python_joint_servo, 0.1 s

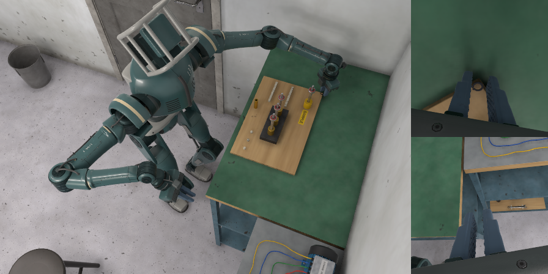R joints 81 97 -73 138 -98 55 22, 398 -304 226, 62 26 -74, 39 -92 0, 11. L joints 70 54 -74 45 82 -81 -131, 525 541 24, 0 0 -100, 86 -51 0, 20. Torso joints 419. Base. Camera 819 -636 1601, -34 36 -87, 80 60 -6
right.servo_j([1.420, 1.697, -1.275, 2.403, -1.702, 0.959, 0.384])
right.gripper.move(0.011)
left.servo_j([1.215, 0.944, -1.287, 0.784, 1.432, -1.421, -2.290])
left.gripper.move(0.020)
torso.move(0.419)
base.move(0.000, 0.000, 0.000)

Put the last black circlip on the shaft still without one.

left.servo_j([1.208, 0.941, -1.286, 0.780, 1.431, -1.412, -2.292])
